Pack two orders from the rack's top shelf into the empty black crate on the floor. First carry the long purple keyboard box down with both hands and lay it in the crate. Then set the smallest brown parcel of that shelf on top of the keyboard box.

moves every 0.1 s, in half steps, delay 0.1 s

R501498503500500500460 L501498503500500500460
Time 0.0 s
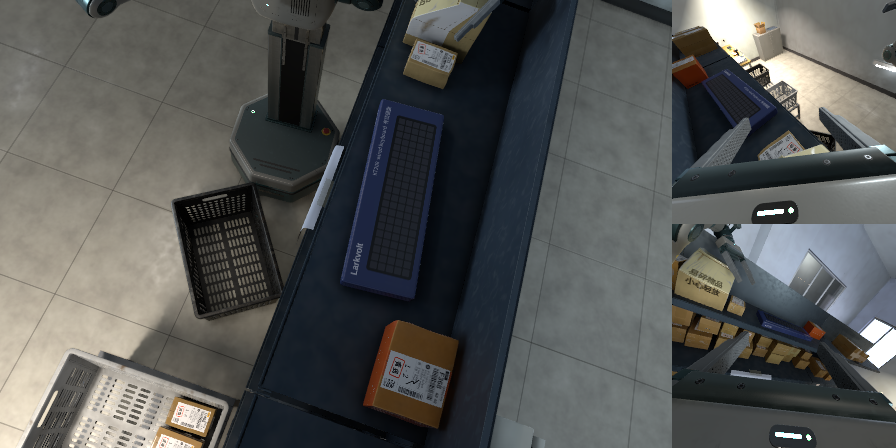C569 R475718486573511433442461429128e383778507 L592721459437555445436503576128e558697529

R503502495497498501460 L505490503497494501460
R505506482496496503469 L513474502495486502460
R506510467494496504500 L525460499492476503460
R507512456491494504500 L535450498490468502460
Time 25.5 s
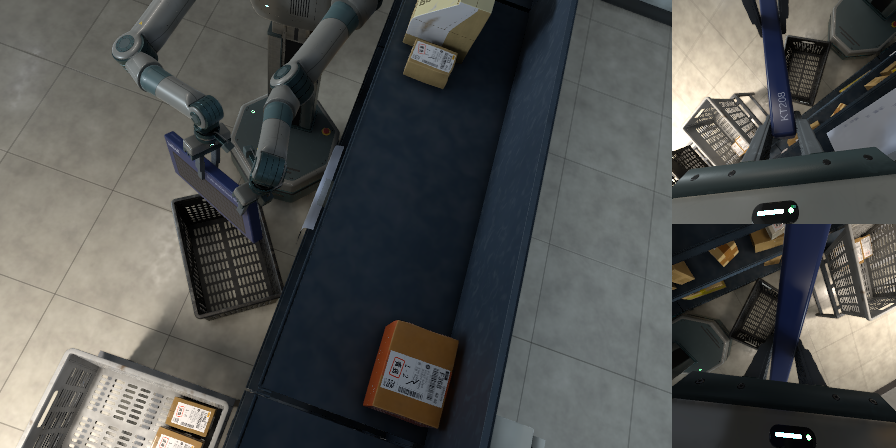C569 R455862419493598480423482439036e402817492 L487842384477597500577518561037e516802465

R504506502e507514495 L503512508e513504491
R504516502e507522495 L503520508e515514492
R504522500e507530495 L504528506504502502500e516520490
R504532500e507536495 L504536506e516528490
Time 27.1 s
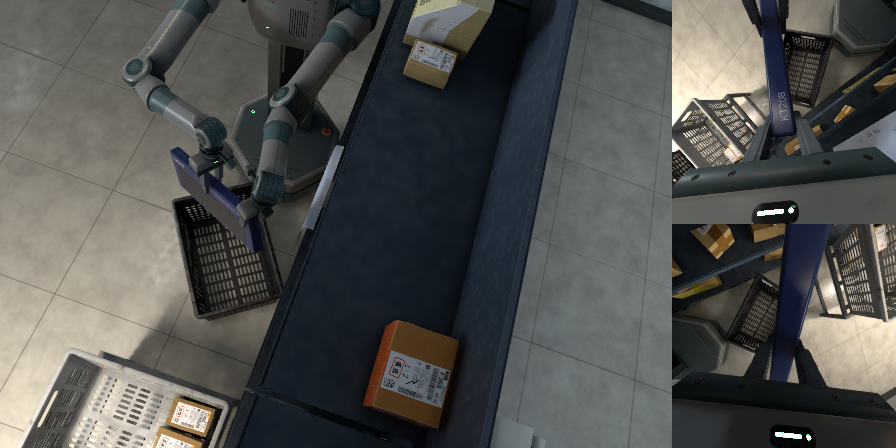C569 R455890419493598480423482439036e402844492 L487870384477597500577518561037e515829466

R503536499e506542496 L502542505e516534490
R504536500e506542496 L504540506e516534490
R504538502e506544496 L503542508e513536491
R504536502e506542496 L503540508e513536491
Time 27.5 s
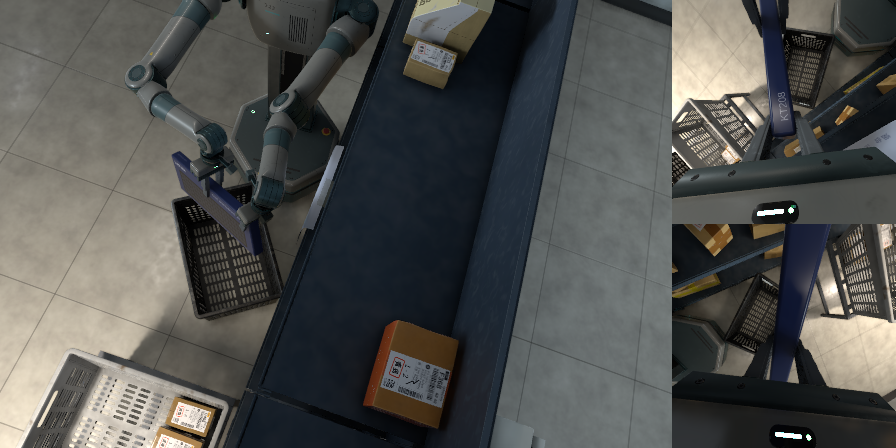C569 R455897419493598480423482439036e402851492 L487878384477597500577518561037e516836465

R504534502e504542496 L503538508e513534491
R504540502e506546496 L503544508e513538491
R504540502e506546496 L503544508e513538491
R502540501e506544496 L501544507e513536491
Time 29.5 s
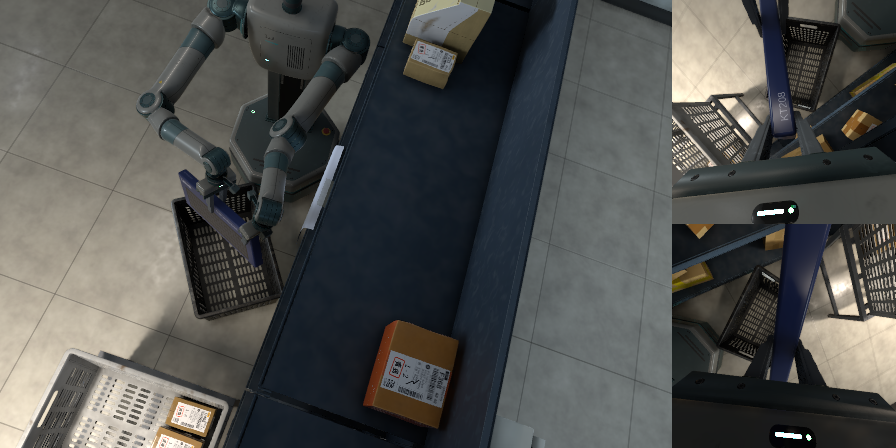C569 R455934419493598480423482439036e402888492 L487914384477597500577518562037e516873465

R504538500e506544496 L504542506e513538493
R503536499e506544496 L502540505e513536493
R502538501e504546496 L501542507e513538493
R502544501e504550497 L501548507e513544493
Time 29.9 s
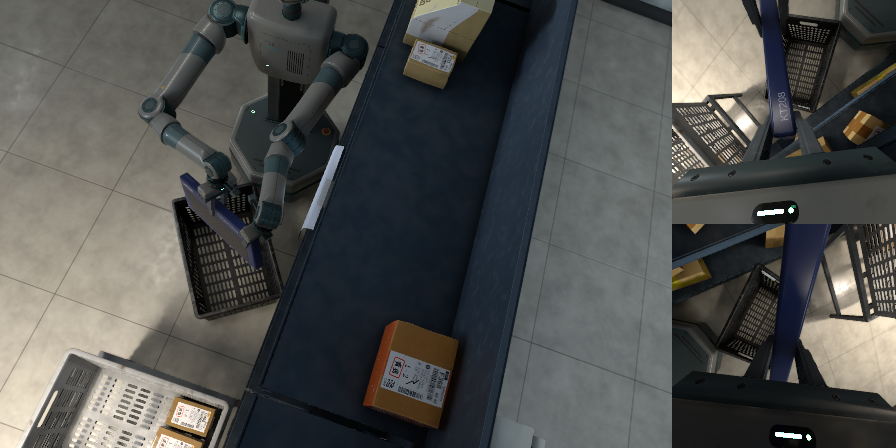C569 R455942419493598480423482439036e402896492 L487922384477597500577518562037e516880465

R502546501e504550496 L501550507e513546493
R502548501e506554496 L502552505e513548493
R503544499e506552496 L502550505e513544493
R504544500e506550496 L504548506e513544493
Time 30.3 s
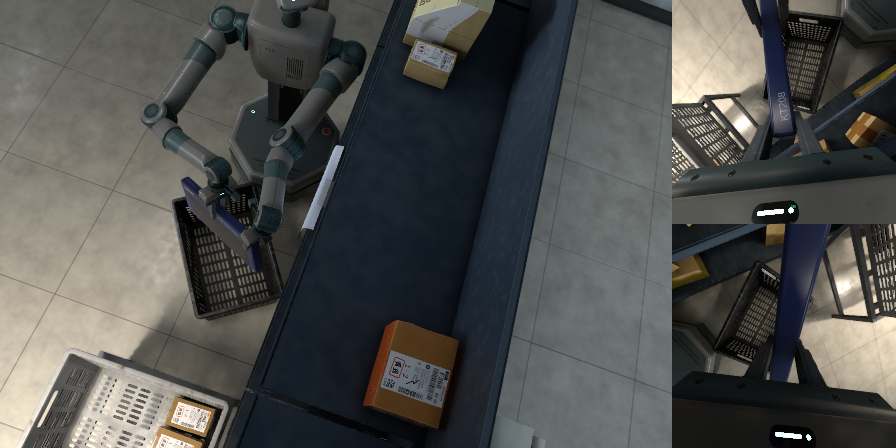C569 R455950419493598480423482439036e402904492 L487931384477597500577518561037e516889465

R504542502e506548496 L503546508e513544493
R504536502e504544496 L501540507e511538492
R502530501e504540496 L501534507e513532491
R502520501e504532496 L501524507e513524491
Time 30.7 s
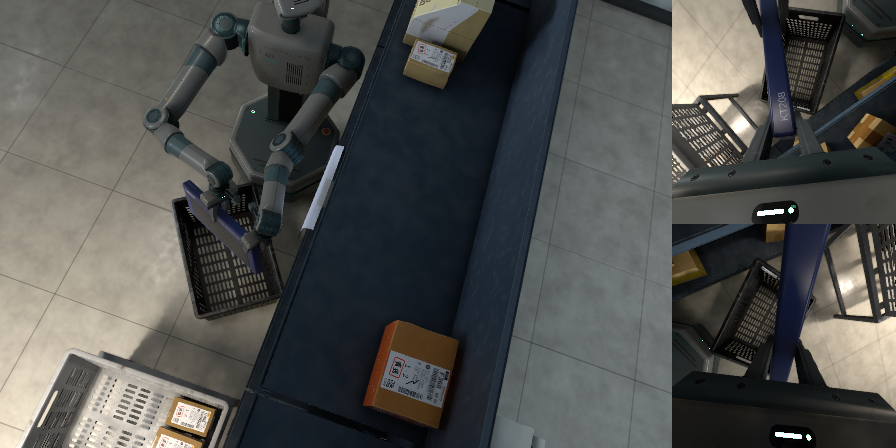C569 R455958419493598480423482439036e402913492 L487939384477597500577518561037e516897465

R502512501e504522496 L501516507
hold
hold
hold
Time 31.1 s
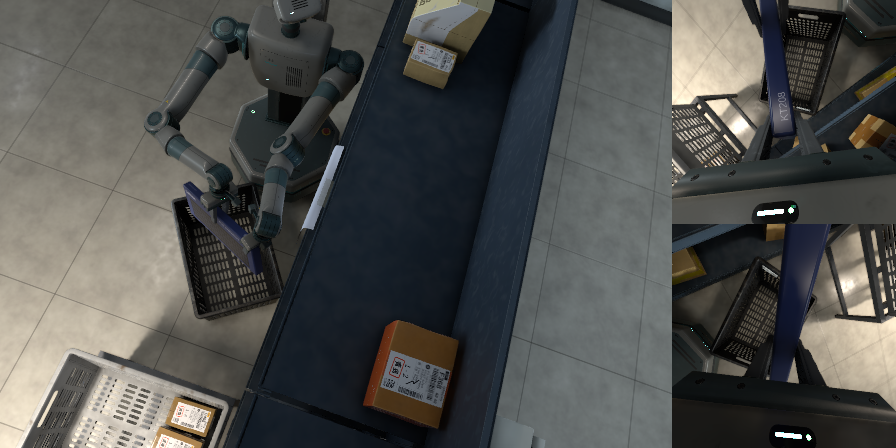C569 R455961419493598480423482439036e402917491 L487942384477597500577518561037e516901465

hold
R503498499 L504502506
R503504499e506510496 L504508506e509506496
R503512499e506518496 L504516506e509514496
R502520501e506526496 L501524507e508524493
R502528501e504534496 L501532507e510528494
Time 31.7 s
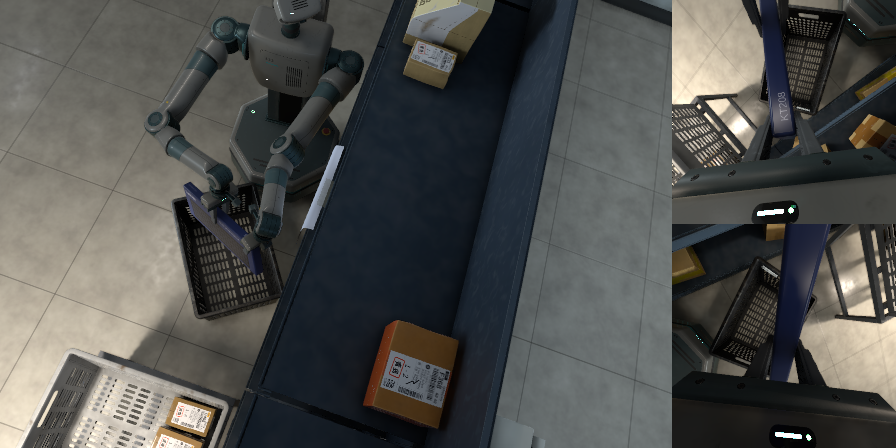C569 R455963419493598479423482439036e402918491 L487943384477597500577518562037e516903465

R502536501e504542496 L501540507e511536492
R503542499e506548496 L502548505e511542492
R503548499e505550498 L502554505e510546494
R502548501e505550498 L502552505e510546494
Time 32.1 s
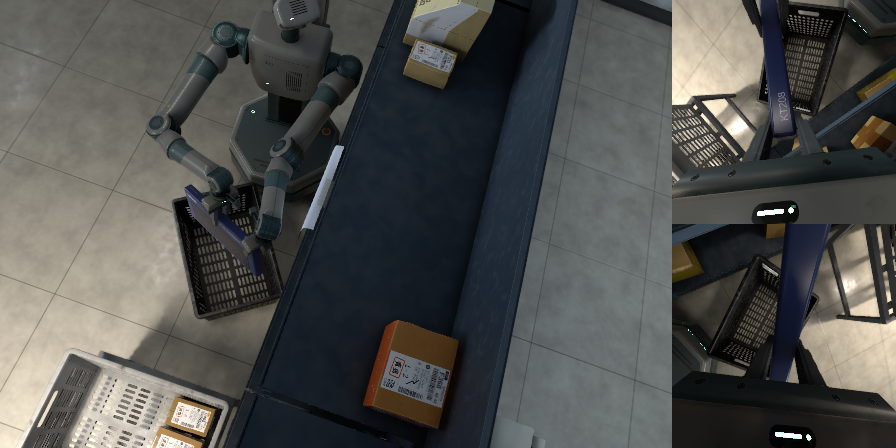C569 R455969419493598480423482439036e402925491 L487950385477597500577518562037e516909465

R502548501e504550497 L501552507e509548496
R502546501e504552497 L501550507e510548494
R502548501e504554497 L501552507e510550494
R502550501e505556498 L502554505e510550494
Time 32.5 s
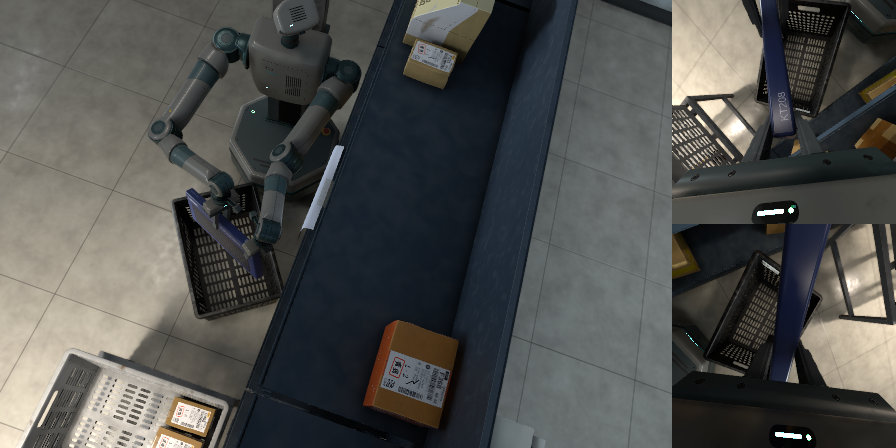C569 R455979419493598480423482439036e402934492 L487959385477597500577518562037e516918465

R502544501e506550496 L502548505e510544494
R503542499e506548496 L502546505e510544494
R503544499e504550497 L502548505e510546494
R502548501e504554497 L502552505e510550494
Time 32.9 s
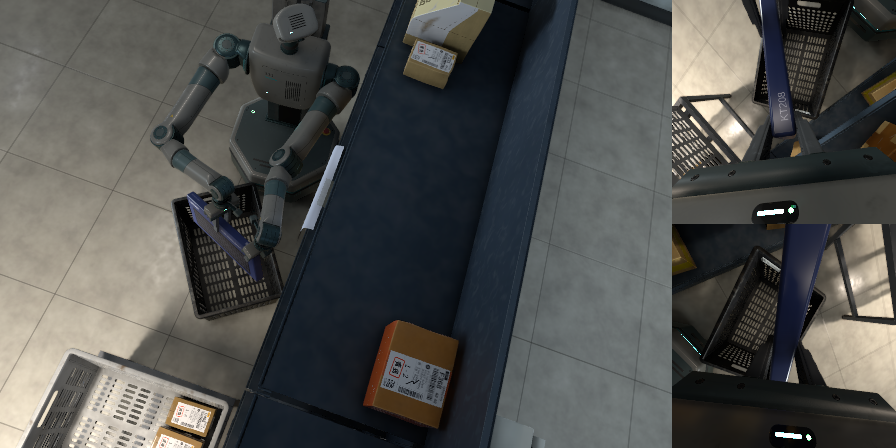C569 R455987419493598480423482439036e402943492 L487968384477597500577518562037e516927465

R502550501e505556498 L499554506e510552494
R502544501e505550498 L499548506e510546494
R502538501e505544498 L502542505e510540494
R503534499e506540496 L502538505e510536494
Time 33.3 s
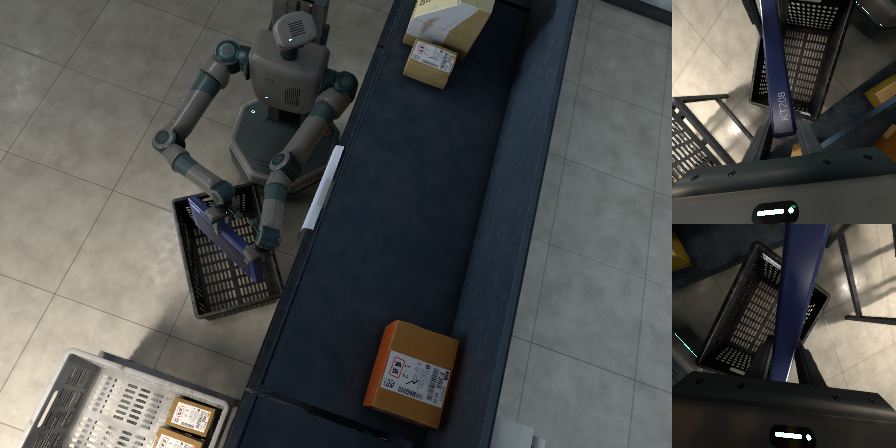C569 R455997419493598479423482439036e402952492 L487977385477597500577518561037e516936465

R503534499e504540496 L502538505e510536494
R503540499e504548496 L502546505e510544494
R502548501e504554497 L501552507e510550494
R502548501e505556498 L501554507e510552494
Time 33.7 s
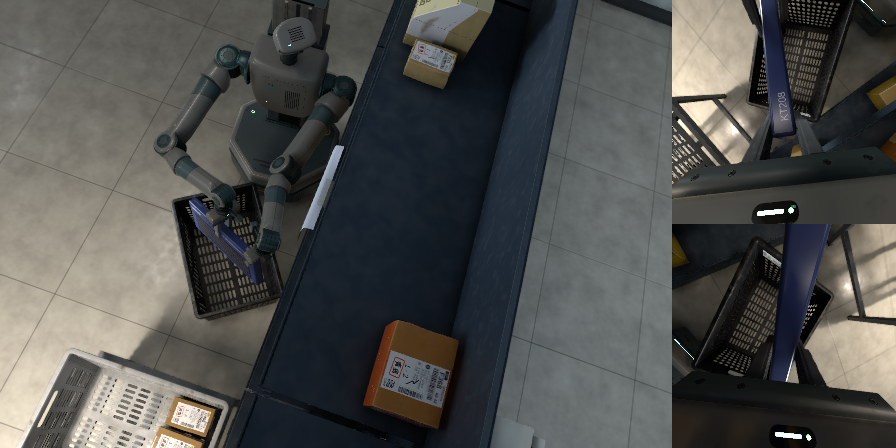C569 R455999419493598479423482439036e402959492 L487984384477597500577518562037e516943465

R502544501e505550498 L500548504e510546494
R502538501e504544497 L500542504e510540494
R503542499e504548497 L502546505e510544494
R503544499e504552497 L502548505e509548496
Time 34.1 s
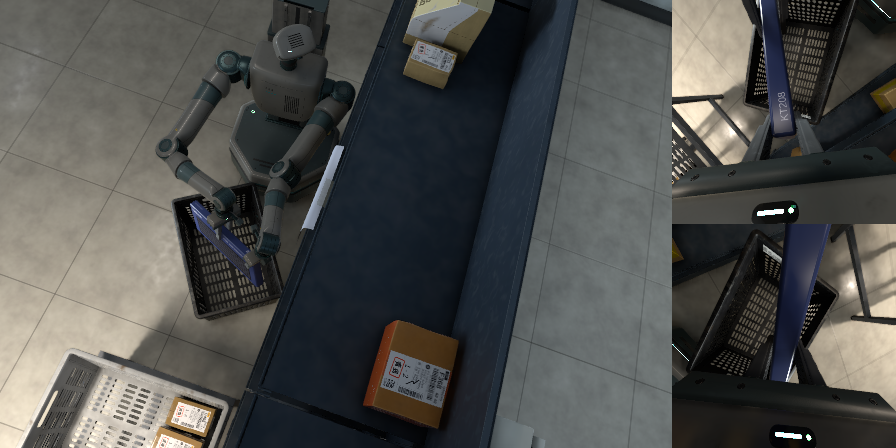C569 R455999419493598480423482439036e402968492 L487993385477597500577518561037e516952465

R501548498e505556498 L502552505e509552496
R500544500e505550498 L500548504e509546496
R502538501e504544497 L499542506e509540496
R502540501e504546497 L499546506e510544494
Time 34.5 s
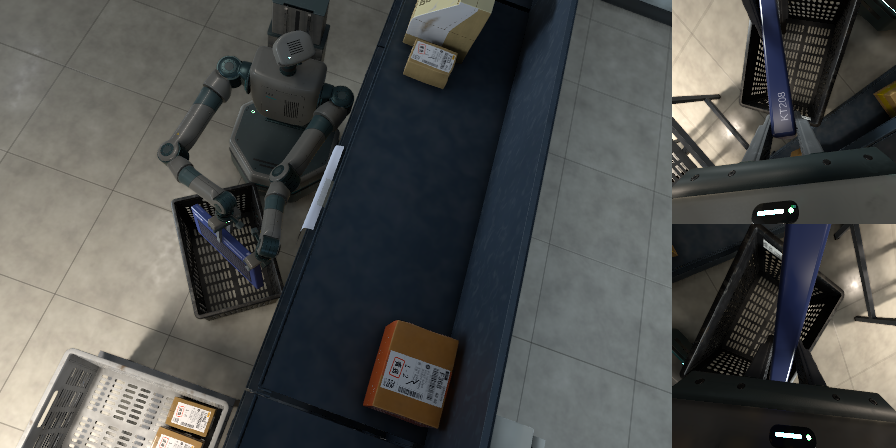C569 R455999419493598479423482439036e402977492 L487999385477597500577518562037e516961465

R503542499e504550497 L502546505e510546494
R503546499e506554496 L502552505e509550496
R503544499e506552496 L502548505e509548496
R502544501e504550497 L500548504e509548496
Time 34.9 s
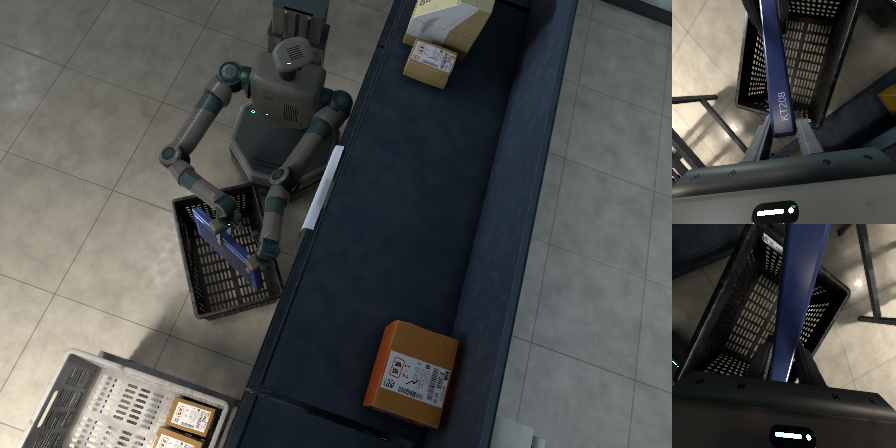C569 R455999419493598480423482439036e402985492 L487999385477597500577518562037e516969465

R500544500e504552497 L499548506e509548496
R500548500e504554497 L500552504e509550496
R501550498e505554498 L500554504e507552495
R503544499e505550498 L500548504e509548496
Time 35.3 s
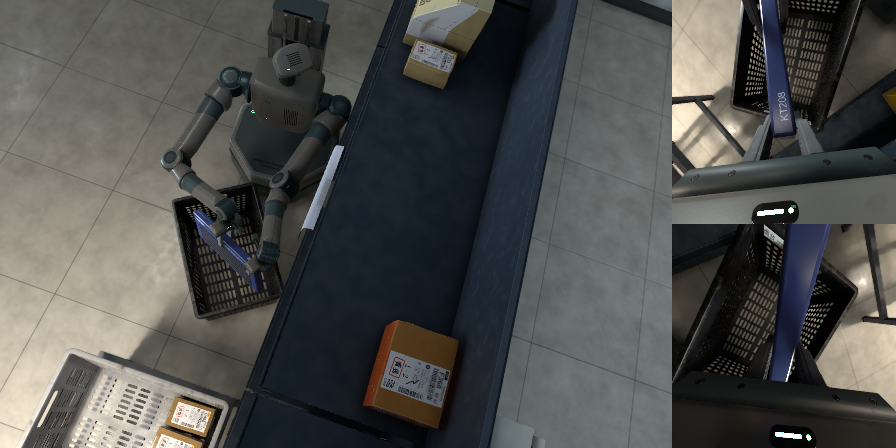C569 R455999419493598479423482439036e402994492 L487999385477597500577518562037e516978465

R503536499e504544497 L502542505e509542496
R502540501e504548497 L502544505e507544495
R503544499e504550497 L502548505e507548495
R501548498e504554497 L500552504e507550495
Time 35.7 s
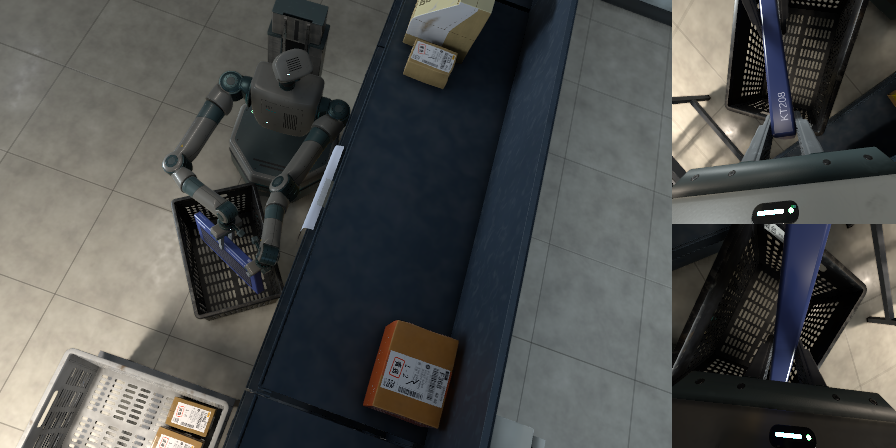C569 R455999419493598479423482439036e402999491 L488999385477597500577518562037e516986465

R501546498e504554497 L500550504e509550496
R500540500e504552496 L500546504e510548494
R500534500e504548496 L500538504e510544494
R503526499e504538496 L500530504e510534494
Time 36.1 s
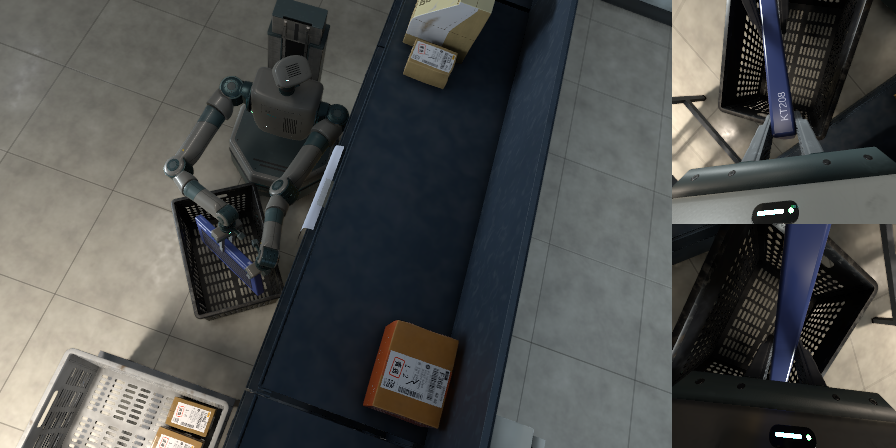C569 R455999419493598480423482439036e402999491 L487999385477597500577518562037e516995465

R503518499e504530497 L500522504e507524495
R503510499 L500514504e507516495
hold
R501498498
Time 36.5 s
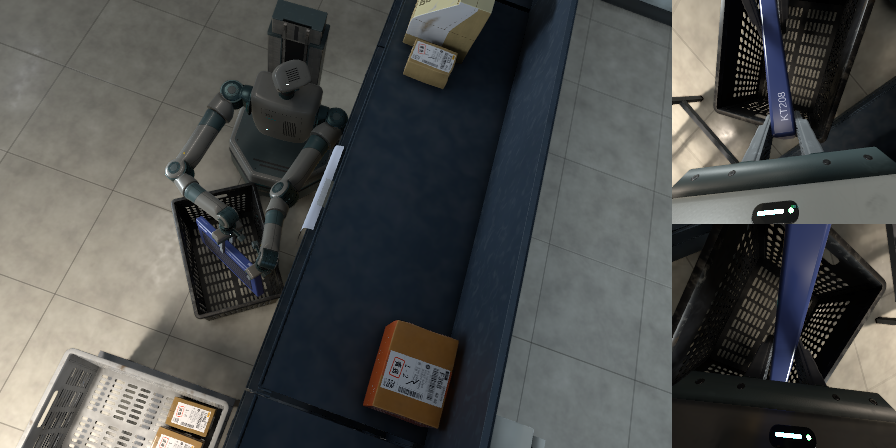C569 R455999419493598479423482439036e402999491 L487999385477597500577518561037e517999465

hold
hold
hold
R500486509503500504500 L503502513508502506500
R497478519507500508500e511472488 L502504519512502511500
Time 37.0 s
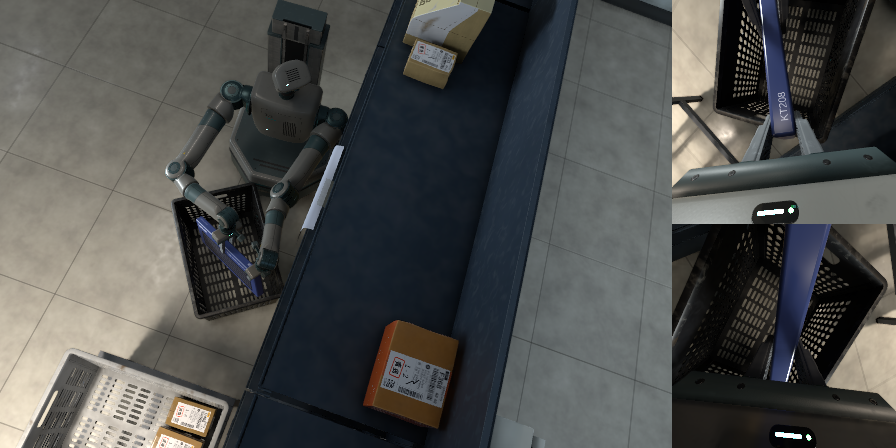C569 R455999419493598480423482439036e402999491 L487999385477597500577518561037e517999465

R496474525512500513500e515456483 L502510523517502515500
R494476529512502515500e514454485 L501516525519504516500
R495488531512504515500e518464487 L496528525518506518500e513508496
R496500534510508516500e516476490 L494540526516508517500e507512499
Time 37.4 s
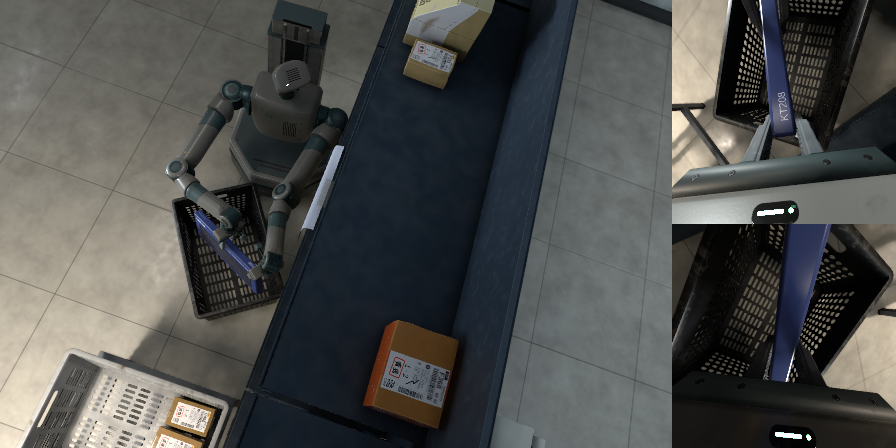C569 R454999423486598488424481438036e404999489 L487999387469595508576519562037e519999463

R497518532506510514500e513480493 L490552524512512517500e504524502
R501534530502514514500e509480496 L487564520508514515500e507532499
R503552524498516513500e511482496 L486572515503518515500e510540498
R505566521493518510500e510482494 L484578510500520513500e510544498
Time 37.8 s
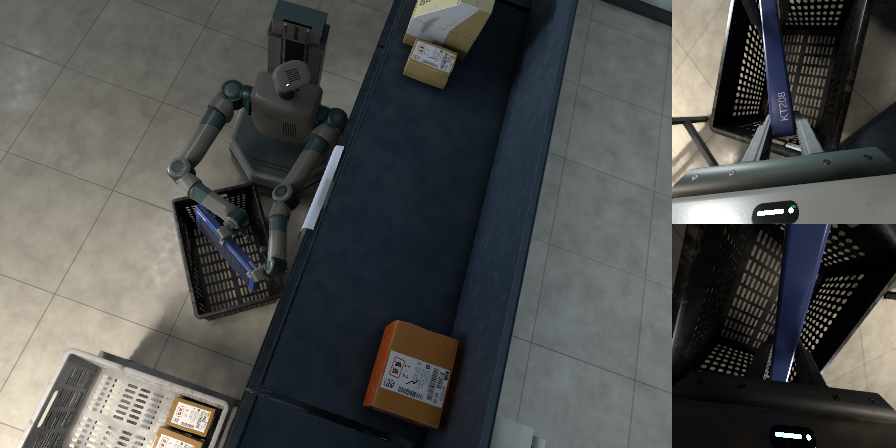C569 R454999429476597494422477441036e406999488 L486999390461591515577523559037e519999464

R508574515489518508500e510482494 L482578504495520511500e513544500
R508576511487518507500e515498497 L483574503493520510500e513540500
R510574507486518506500e517516497 L486568502492518507500e515534501
R511576505486516506500 L486566502490518506500e514536503
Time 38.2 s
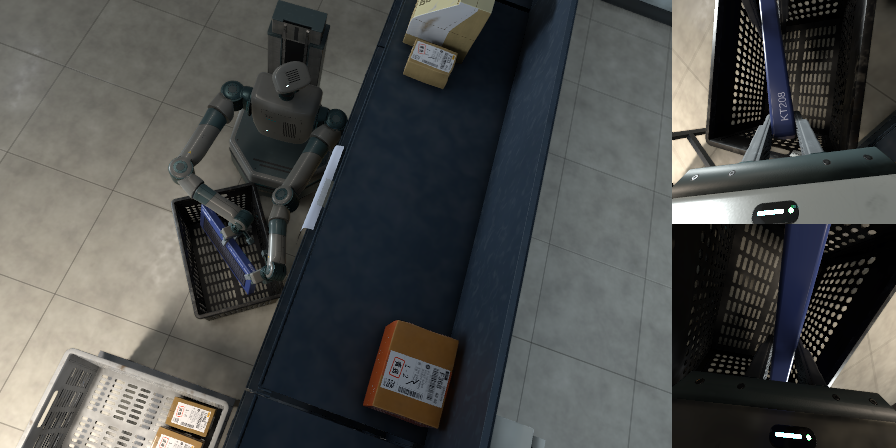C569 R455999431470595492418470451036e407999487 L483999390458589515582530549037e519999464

R510572503487516504500 L486562502491516504500
R511564501487514504500 L488556501491516504500
R509560500487512503500 L488550501491514504500
R508556497487512503500 L490546502491512504500
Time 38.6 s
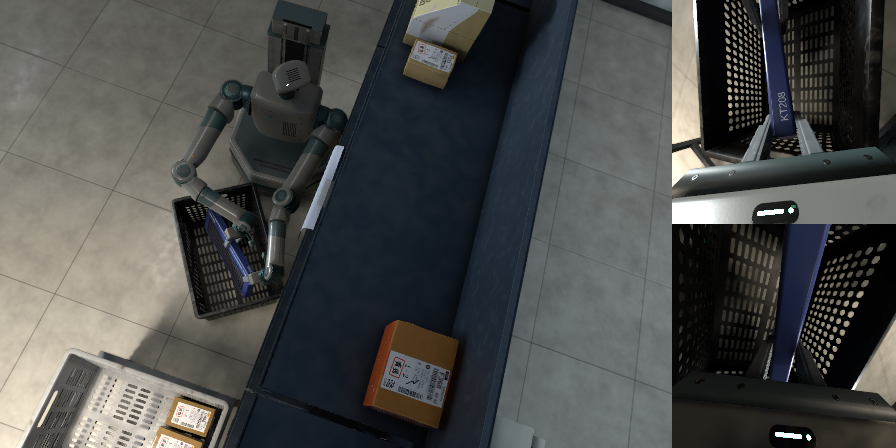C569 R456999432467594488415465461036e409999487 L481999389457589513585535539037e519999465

R508548497487510503500 L492540503492512503500
R508544497488510501500 L492536503494510504500
R508540497490508502500 L494532504495510502500
R506536496490508502500 L494528504495508502500
